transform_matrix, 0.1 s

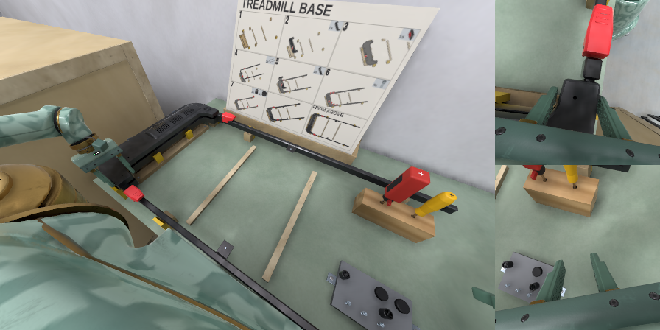R 405 -354 153, 43 24 -87, 51 -86 1, 40. L 198 587 92, -1 -33 -94, -100 7 -1, 60. Base. Head 32 50. Camera 146 41 553, 54 34 -77, 53 -85 0
right matrix: 0.748 0.505 0.431 0.405 0.442 -0.863 0.245 -0.354 0.495 0.007 -0.869 0.153; gripper: 0.040
left matrix: -0.074 -0.997 -0.011 0.198 -0.940 0.074 -0.334 0.587 0.334 -0.014 -0.943 0.092; gripper: 0.060
base: 0.000 0.000 0.000
head: 0.560 0.873

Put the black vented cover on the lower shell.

right matrix: 0.748 0.505 0.431 0.405 0.442 -0.863 0.245 -0.354 0.496 0.007 -0.869 0.153
left matrix: -0.081 -0.997 0.003 0.199 -0.942 0.075 -0.328 0.588 0.327 -0.030 -0.945 0.086; gripper: 0.051
head: 0.558 0.873
